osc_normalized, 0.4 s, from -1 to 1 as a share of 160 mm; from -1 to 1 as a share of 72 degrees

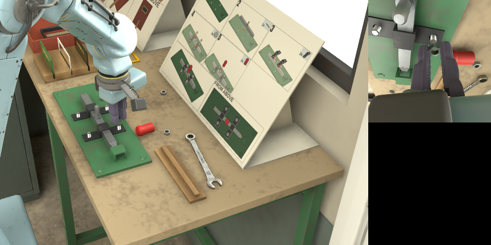R 408 177 964, 1 0 -100, 91 42 1, 12. Camera 111 -741 1667, 36 72 -60, 90 -43 2

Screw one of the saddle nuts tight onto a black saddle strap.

[-0.001, 0.005, -0.011, -0.001, 0.000, 0.003, 1.00]
